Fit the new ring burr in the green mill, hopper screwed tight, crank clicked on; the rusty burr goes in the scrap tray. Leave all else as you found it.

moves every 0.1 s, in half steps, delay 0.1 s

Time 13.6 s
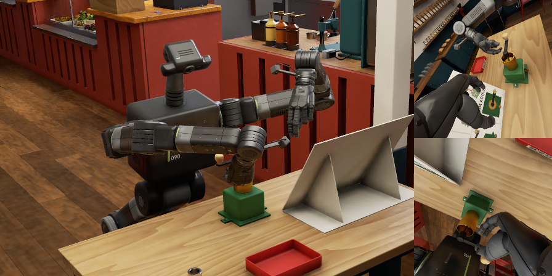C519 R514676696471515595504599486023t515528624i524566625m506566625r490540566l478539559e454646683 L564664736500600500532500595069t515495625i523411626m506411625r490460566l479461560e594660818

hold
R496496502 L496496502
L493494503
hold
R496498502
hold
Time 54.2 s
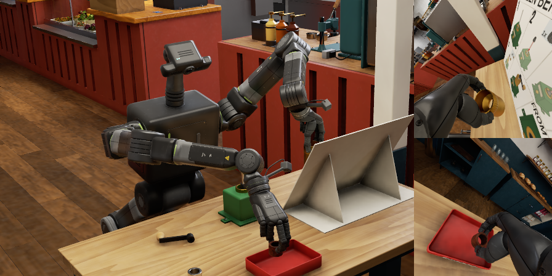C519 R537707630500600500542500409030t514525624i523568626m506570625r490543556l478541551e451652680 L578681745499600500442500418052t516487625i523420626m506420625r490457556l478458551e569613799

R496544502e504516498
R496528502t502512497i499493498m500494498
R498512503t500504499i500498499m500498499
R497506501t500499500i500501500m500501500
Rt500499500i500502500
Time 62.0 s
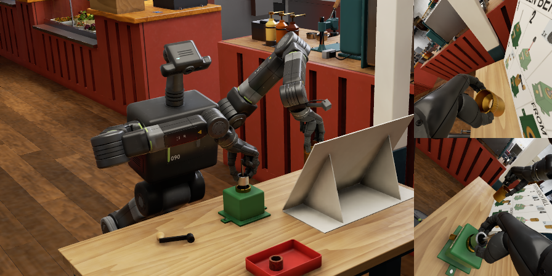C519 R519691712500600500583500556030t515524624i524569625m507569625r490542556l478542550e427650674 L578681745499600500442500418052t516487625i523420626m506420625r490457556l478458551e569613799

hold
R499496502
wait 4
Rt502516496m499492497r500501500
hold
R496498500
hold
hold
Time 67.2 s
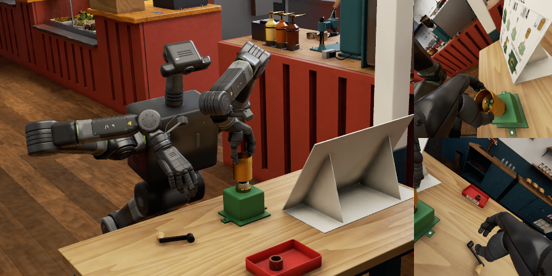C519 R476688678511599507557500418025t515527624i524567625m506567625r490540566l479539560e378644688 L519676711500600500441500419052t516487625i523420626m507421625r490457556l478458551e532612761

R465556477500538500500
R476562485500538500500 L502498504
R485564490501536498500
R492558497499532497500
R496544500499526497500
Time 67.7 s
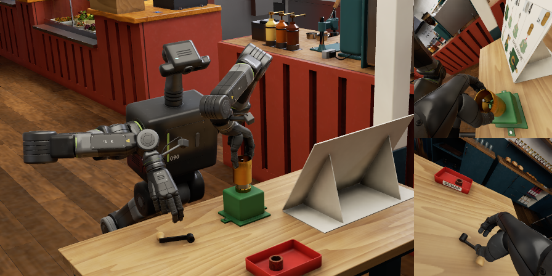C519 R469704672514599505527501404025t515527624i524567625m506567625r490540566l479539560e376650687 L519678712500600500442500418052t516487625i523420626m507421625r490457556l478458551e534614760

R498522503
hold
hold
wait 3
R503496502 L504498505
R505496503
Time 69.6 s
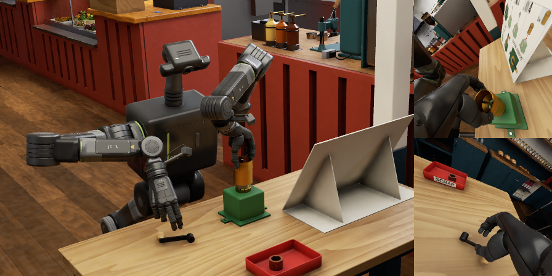C519 R469708672515599503519500402025t515527624i524567625m506567625r490540566l479539560e378651685 L520679712500600500442500418051t515487625i524421626m507420625r490457556l478458551e534614760

L501516503e489500498
L500514504500508500500e497502498
L501508506500546500500e533514497
L502502504498586499500e548510507
L503500502499610502500t502476496i498510499e540492526
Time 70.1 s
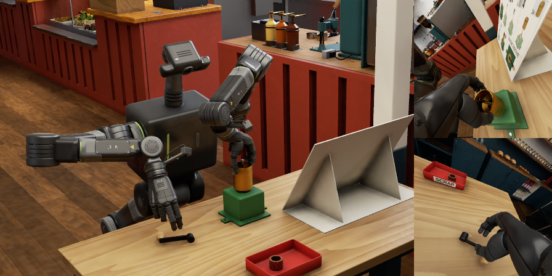C519 R468708672516599503519500402025t515527624i524567625m506567625r490540566l479539560e378651685 L519683712500600500433500426051t515487625i524421625m506421624r490457556l478458551e536615760

L503500502500616500500
L502500501500618500500t503475496
L502500501500618500500i498511499
L503500502500618500500
L503500502498616499500t501474495
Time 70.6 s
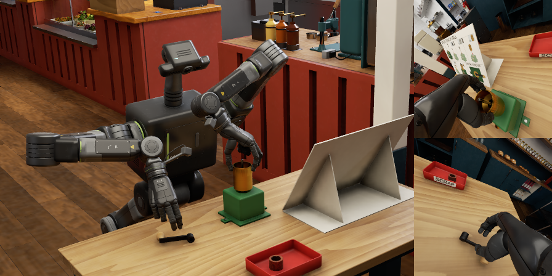C519 R469708673516599503519500402025t515527624i524567625m506567625r490540566l479539560e378651685 L520683712500600500401500516051t516487625i523421625m506421624r490457556l478458551e549613769

L501500503500614500500
L501500503500614500500e597552560
L502500504499616502500
L502500504499616502500t499476496e589578558
L502500504500610500500
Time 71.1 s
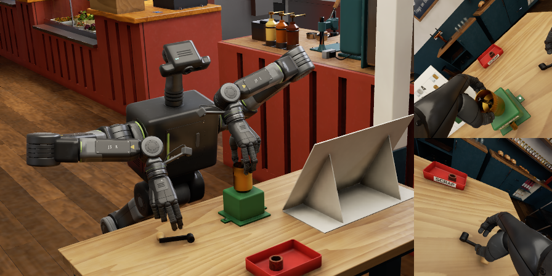C519 R469708672516599503519500402025t515527624i524567625m506567625r490540566l479539560e378651685 L520683712500600500462500593051t517487625i523421625m506421624r490457556l478458551e573625784

L502500504500604500500t498478496m501510498
L502500504500602500500e546592503
L503500502499602502500e537618476
L503500502501604503500t499479497i499511499e520618454
L503500502502606501500
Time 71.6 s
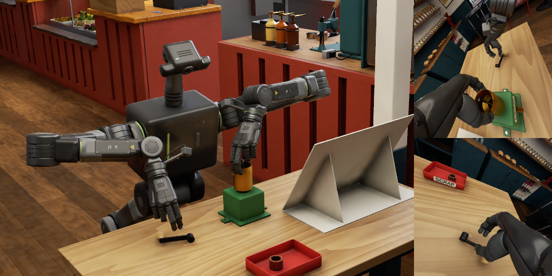C519 R469708672516599503519500402025t515527624i524567625m506567625r490540566l479539560e378651685 L519683712501600499552500585051t516486624i523420625m506420625r490457556l478458551e587647788

L503500502503610499500
L503500502502614501500t499481497m500510498
L502500504502616501500
L502500504500618500500e446506418
L502500504501618498500
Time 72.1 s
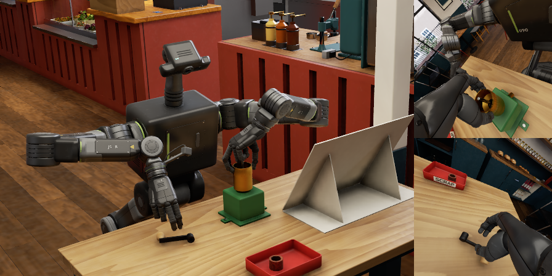C519 R469708672515599503519500402025t515527624i524567625m506567625r490540566l479539560e378651685 L520684712500600499600500506051t516486625i524420626m506419625r490457556l478458551e582663770

L502500504501616498500e432480425
L503500502501614498500e432454439
L501498503501602498500e437416464
L501500503501594498500t501483498i499510499m501510498e433380483
L501500503501594498500t501492499i499504499m500504499e414358497
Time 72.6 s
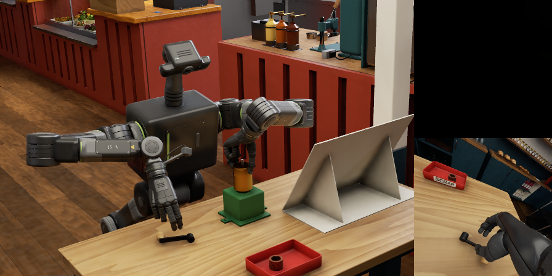C519 R469708672515599503519500402025t515527624i524567625m506567625r490540566l479539560e378651685 L520684712500600500559500419051t515486625i524420626m506419625r490457556l478458551e567654754

L502500504498596499500t500499500i500501500m500501500e401364505
L503502502500582500500t500501500i500498500m500499500e414406504
L501508503500544500500i500498500m500498500
L501512503t500501500i500497500m500497500
L501508503t500503500i500496500m500496500
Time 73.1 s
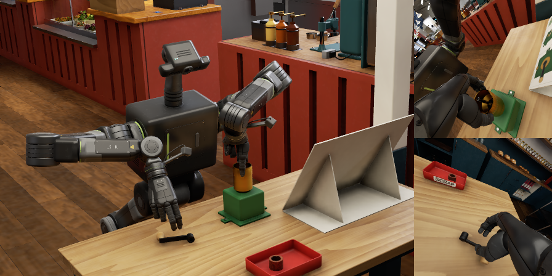C519 R468708672516599503519500402025t515527624i524567625m506567625r490540566l479539560e378651685 L519684712500600500494500400056t515489625i524418625m506418625r490457556l478458551e548628754

L501500503500480500500t500508499i500493500m500493500r500501502l501502502
L498498503500438500500t500506500i500495500m500495501r500502506l500501503
L499498502499400502500r500500505l500502505e564532520
L503498502499386502500r500501503l500501504e590552530
L504498505500384500500r500500502l500500502e597558541
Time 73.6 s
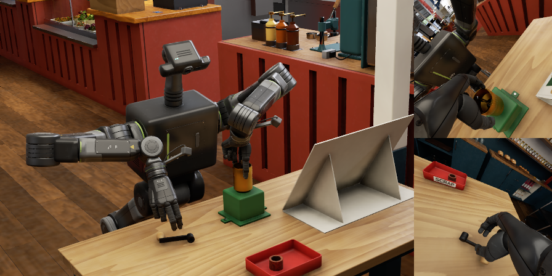C519 R468708672516599503519500402025t515527624i524567625m506567625r490540566l479539560e378651685 L519686712500600500531500405070t515496624i524411625m506411626r490459561l478460554e554631756

L502498504500382500500t500499500r500500502l501500502e597560553
L498496503499384502500r500500502e592560564
L498496503499384502500r500500502l500500502
L501498503499384502500
L501494503497384501500r500500502l500500501
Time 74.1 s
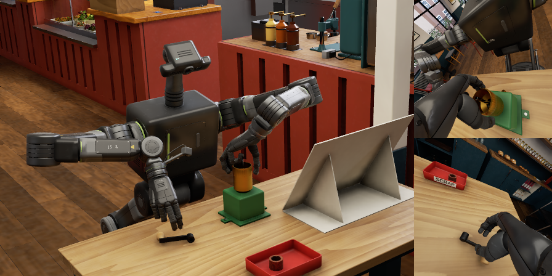C519 R469708673515599503519500402025t515527624i524567625m506567625r490540566l479539560e378652685 L519686712501600501597500477069t515495625i524411625m506411626r490459564l479460558e577644770

L500498504497386501500r500501501e522452591
L501498503499388502500
L501496503499392502500e474408574
L499498502499398502500
L499496502498404499500
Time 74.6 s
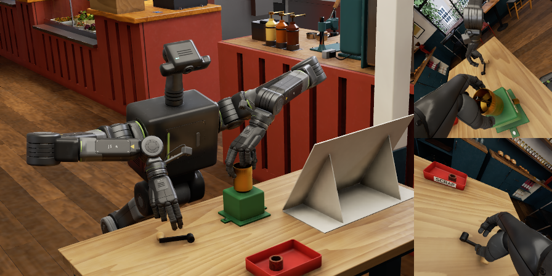C519 R469708673515599503519500402025t515527624i524567625m506567625r490540566l479539560e378651685 L520686712500600501572500569069t515495625i524411625m506411626r490460566l478460559e580630792

L496498502500408500500e381372530
L498498503500408500500
L501498503500408500500e354404505
L502496501500410500500e398448489
L502498501500410500500e432476473
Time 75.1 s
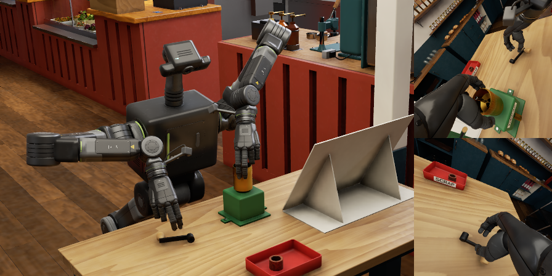C519 R469708673515599503519500402025t515527624i524567625m506567625r490540566l479539560e378651685 L519686712500600500498500600069t515495625i524411625m506411626r490460566l478460559e551600799

L502498501500404500500e456494455
L502498501498394499500e470508433
L500498500498388499500e483524413
L499498502500384500500e493540400
L499500502501384503500e505554396
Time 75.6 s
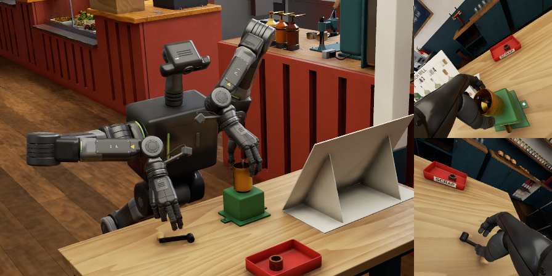C519 R469708673515599503519500402025t515527624i524567625m506567625r490540566l479539560e378651685 L520685712501600500421501562069t515495625i524411625m506411626r490460566l478460559e539600786

L501500503501384503500e510564397
L501500503502384501500e495558411
L500500504502384501500e501564422
L498500503500390500500t500495500i500506500m500506500e511564436
L501500506502402501500t500489500i500511500m500511500e496536459
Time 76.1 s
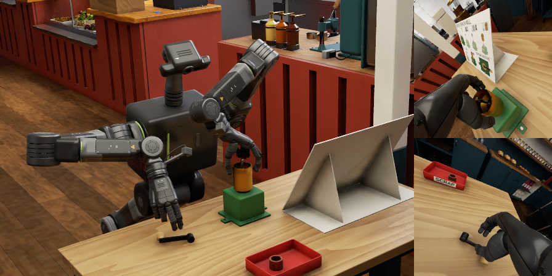C519 R469708672515599503519500402025t515527624i524567625m506567625r490540566l479539560e378651685 L519685712500600500406500465069t515495625i524411625m506411626r490460566l478460559e540614763

L501500506502416501500t501493500i500503500m500503499e443484492
L501498503500446500500t500501500i500501500m500501500e437470505
L499496502498478499500t501499500i500502500m500502500
Lt502483498i499510499m500511498r500500499l501500499
L503500502t503468493i499517497m500517495r500500497l501500497
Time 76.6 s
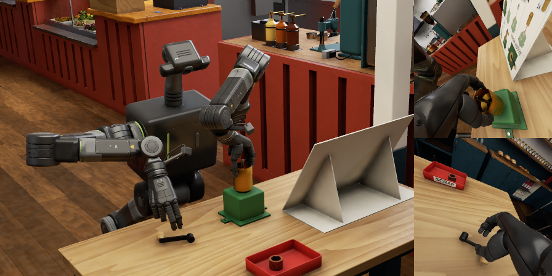C519 R468708673516599503519500402025t515527624i524567625m506567625r490540566l479539560e378651685 L519685712500600500443500418056t515489625i524418626m506418626r490460566l478460559e532614759

Lt503461489i498520496m500519494
Lt504464491i498518497m500517496r500500497l500500498
L503498502500524500500t504467492r500500497l500500498e516506501
L503498502500568500500t503472494i499516498m500515497l500500498e551518502
L503498502498602499500t502479497i499512499m500512498r500500497l500499498
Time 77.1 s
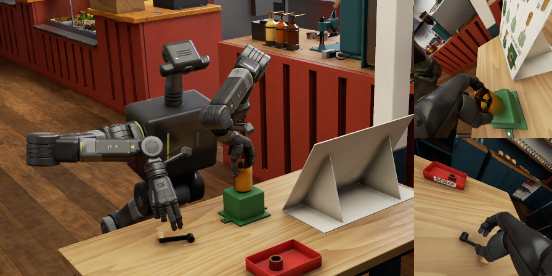C519 R469708672516599503519500402025t515527624i524567625m506567625r490540566l479539560e378651685 L519686712500600500438500421051t514486624i523420625m506421625r491460561l479460556e534615759

L502498501497614501500t502484498i499509499m500509498l500499498e531480537
L502498501500616500500t502488499i500507500m500507499r500499497l500499498
L502498501500616500500t502491499i500505499m500505499l500499498
L500498500500614500500r499499498l500499498
L499498502499616502500t502485498i499508499m500507498r499499499
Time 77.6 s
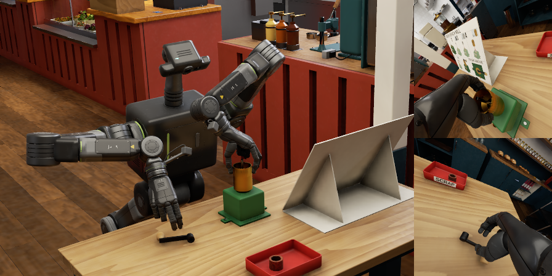C519 R469708673516599503519500402025t515527624i524567625m506567625r490540566l479539560e378651685 L520686712500600500400500506052t515488625i524421626m506421625r491459557l478459552e546613767

L499498502500616500500t502478497i499511499m500510498r499498499
L499498502500614500500t502474495i499513498m500512497
L499498502500616500500e597556563
L498498503499616502500t502476496
L500496504499610502500t503477497i499512499m500511498
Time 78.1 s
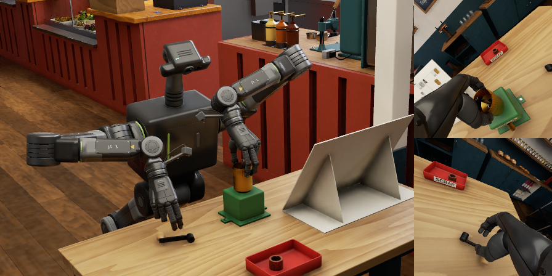C519 R469708672516599503519500402025t515527624i524567625m506567625r490540566l479539560e378651685 L520686712500600501454499589051t514487624i524421625m506422625r490458556l478458551e570622782

L500496504499604502500t503479497i499512499e565574540
L498498503500598500500t502480497i499511499m501510498
L498498503500598500500t501483498i499511499m501509498e540586497
L498498503500598500500t501485498i499510499m501508498e532614468
L500498504500602500500i499509499e520620451
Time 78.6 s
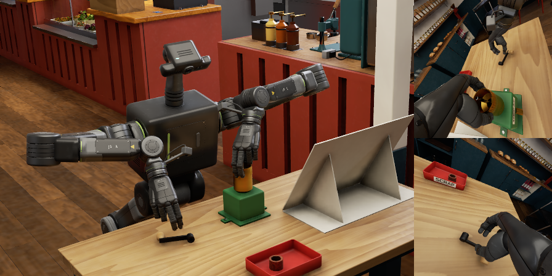C519 R469708672516599503519500402025t515527624i524567625m506567625r490540566l479539560e378651685 L520686712501600500542500591051t515487624i524420626m506421626r490457556l478458551e585641789

L500498504500606500500m500508498
L500498504500612500500t501484498m500509498
L500498504500614500500t501482498i499511499m500510498
L500498504500616500500t502481497e451516414
L501496503500618500500e441496414
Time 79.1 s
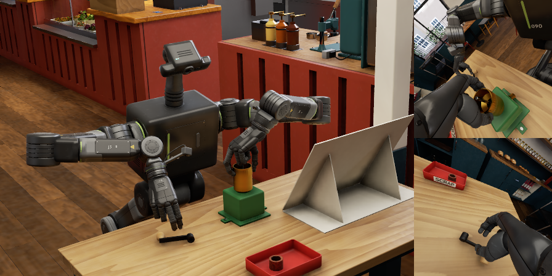C519 R469708672515599503519500402025t515527624i524567625m506567625r490540566l479539560e378651686 L519686712500600500598500520052t514487624i523420626m506421625r490457556l478458551e584662774

L502496504498616499500
L501498506498616499500e432484425
L501498506499610497500e434456443
L501496503499602497500t502482498e435410465
L501496503498596499500t501488499i500507499m500506499e430374483
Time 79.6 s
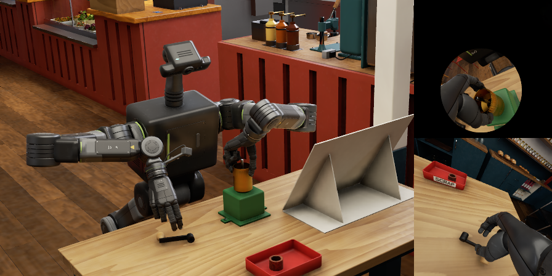C519 R469708672515599503519500402025t515527624i524567625m506567625r490540566l479539560e378651685 L519686712500600500568500427051t515487624i523420626m506421626r490457556l478458551e569659755

L502496504500598500500t500496500i500502500m500502500e411356497
L503496502500598500500t499500500i500499500m500499500e403374502
L503498502500566500500t499501500m500499500e431424503
L503500502500530500500t500501500i500498500m500498500
Lt500502500i500498500m500498500
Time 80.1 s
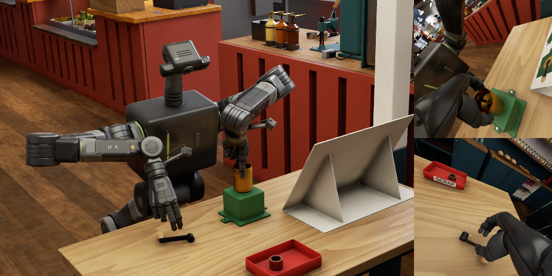C519 R468708672516599503519500402025t515527624i524567625m506567625r490540566l479539560e378651685 L519685712500600500496500400055t515489625i524419626m506419626r490457556l478458551e549630754

L503502502500496500500t500505500i500494500m500493500r500501502l500501501
L501500503498458499500t500506500i500494500m500493500r500501504l500502504
L498498503498416499500l501503504
L501498503499390502500r500501506l501501505e575538527
L502498504499384502500e594558532
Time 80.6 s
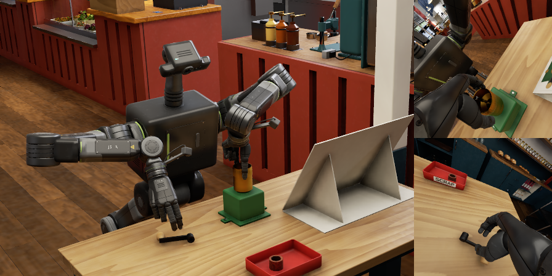C519 R469708672516599503519500402025t515527624i524567625m506567625r490540566l479539560e378651685 L519686712501600500521499402068t515495625i524412626m506412626r490459560l478461554e552630755

L505500503499382502500r500501505l500500503e600562548
L501498503499384502500r500500502e592558560
Re499494502 L498496503499386502500r500500502l500500502e578542572
L500496504499384502500t500499500
L500494504499384502500e547478593
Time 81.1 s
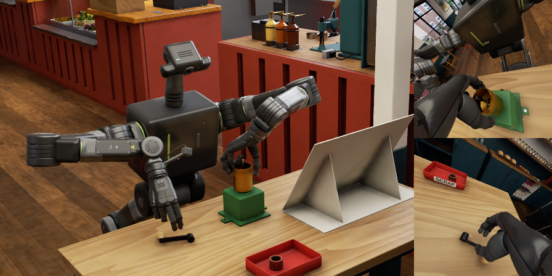C519 R469708672515599504519501402025t515527624i524567625m506567625r490540566l479539560e378651686 L520686712501600500594499467069t515496625i524412626m506412626r490460566l478461559e575643768

L500498504499386502500e527454594
L501498503500386500500
L501498503500388500500e484416580
L499496502497394501500
L498496503497398501500e421378552
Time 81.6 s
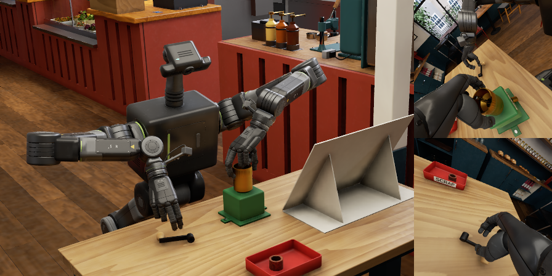C519 R469708672515599503519500402025t515527624i524567625m506567625r490540566l479539560e378651686 L520686712501600501578499562068t515495625i524412626m506411626r490460566l478461560e580631790

L498498503500406500500
L499498502500416500500e363376524
L499498502500422500500e356400512
L501498503500422500500e390438500
L501498503500420500500e432470484
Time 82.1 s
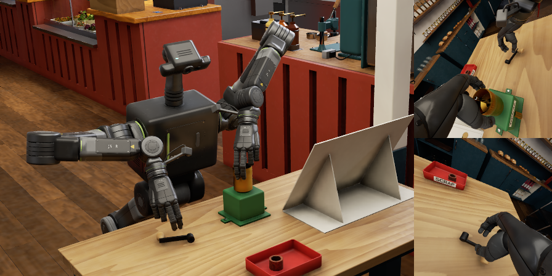C519 R469708672515599503519500402025t515527624i524567625m506567625r490540566l479539560e378650686 L519686712500600500510500600068t515495625i524412626m506411626r490460566l478461560e553602799

L503498502498416499500e452486471
L503498499498406499500e458494454
L500498500499394502500e470510433
L497498501499386502500e483524413
L499500502500384500500e495540401
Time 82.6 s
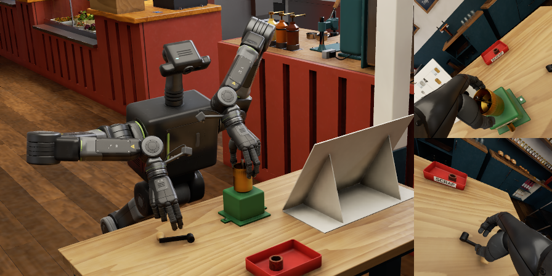C519 R469708673515599503519500402025t515527624i524567625m506567625r490540566l479539560e378650686 L520686712500600500435500576068t515495625i524412626m506411626r490460566l478461560e540598790

L501500503502382501500e505556393
L502500504502386501500e503560404
L501500503502386501500e492554416
L498500503502384501500t500501500i500498500e503564421
L498498503500390500500t500495500i500504500m501506500e520570432
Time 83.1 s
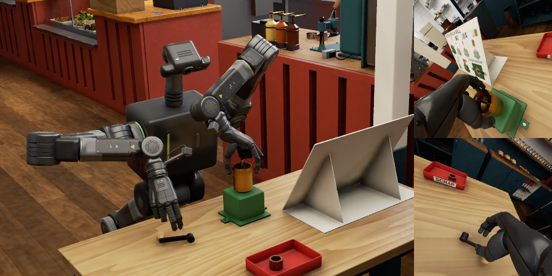C519 R469708672515599503519500402025t515527624i524567625m506567625r490540566l479539560e378650686 L520686712500600500401500485068t515495625i524412626m506411626r490460566l478461560e539610767

L502502504502402501500t500490500i500510500m501511500e498540458
L504502505502414501500t500490500m500505500e443484492
L501496503498446499500t500497499i500503499m500505499e436466506
Lt501501499m500502499
Lt502487499i499508499m500509498r500500498l501500499
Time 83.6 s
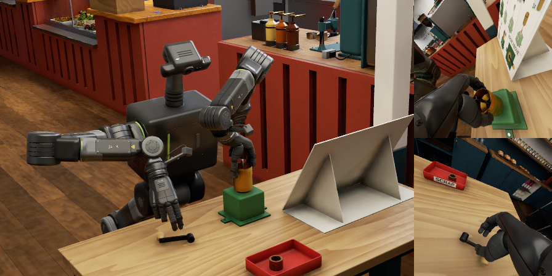C519 R469708672515599503519500402025t515527624i524567625m506567625r490540566l479539560e378650686 L519686712501600500442501419055t514489625i524419626m506419626r490460566l478461560e533615759

Lt502471495i498516498m499516496r500500497l501500497
Lt503461490i498520497m499520494r500500497
Lt503463491i499518497m499518495r500500497l501500497
L501500503500524500500t503466492m500519495r500500497e514506500
L501500503502568501500t502471494i499516498m500517496r500500497l501499498e549520501
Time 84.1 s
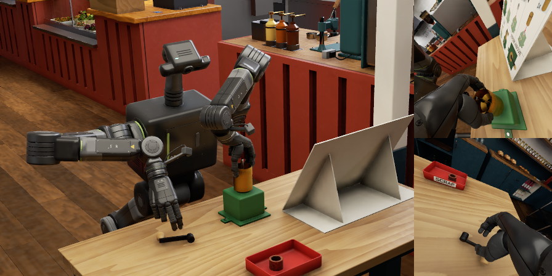C519 R469708672515599503519500402025t515527624i524567625m506567625r490540566l479539560e378650686 L519686712500600500442500418051t515487624i524421625m506421625r490460563l479461557e533614759

L501498503499602502500t501477496i499512498m500514497r500500497l500500498
L501498503499614502500t500483498i499509499m500511498l500500498e534482536
L501498503498616499500t500487498i499507499m500509498r500499497l500500498
L501498503501618498500t500490499i499505500m500507499l500499498
L501498503500616500500r500499498
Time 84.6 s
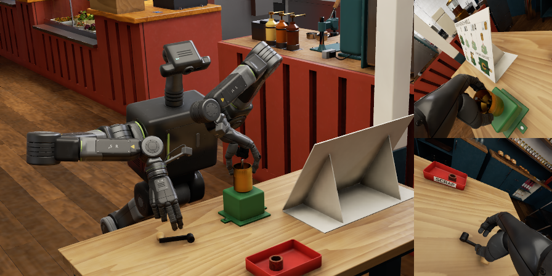C519 R469708672516599503519500402025t515527624i524567625m506567625r490540566l479539560e378650686 L520686712500600500401500486052t514488624i524421625m506421625r490460559l479460553e543613765

L501498503500614500500t500485498i499508499m500509498r500499499l500499499
L500498504499614502500t501478497i499511498m500512497l500499499
L500498504500614500500t501477497r499499499
L500498504500616500500r499499499e597556563
L500498504500616500500t500479497r500499499
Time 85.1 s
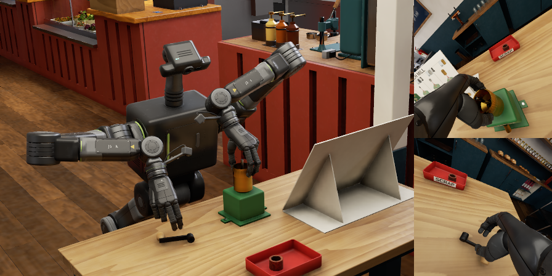C519 R469708672516599503519500402025t515527624i524567625m506567625r490540566l479539560e378650686 L519686712500600500436500577052t515488624i523421625m506421626r490458557l478459551e565619778

L500498504499612502500
L502498504499604502500e564572541
L502498504502598501500
L501498503502596501500t500481497i499510499e543588499
L501498503501596503500e536618471
